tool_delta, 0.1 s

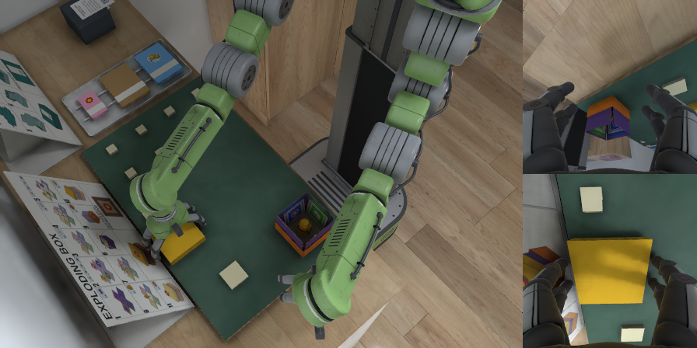R -243 1188 451, 0 100 1, 77 0 64, 120, tips 18 -68 147, 18 68 147, -18 68 147, -18 -68 146. L 76 1110 303, -1 94 34, -100 0 -3, 102, tips 18 59 147, 18 -59 147, -18 -59 146, -18 59 147. Base. Camera 2085, -3 89 46, 100 3 0

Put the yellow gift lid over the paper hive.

R500500500500500500499t500502500i500499500m500499500r500502500 L500500500500500500499t500500500i500500500m500500500r500499500 B500500500
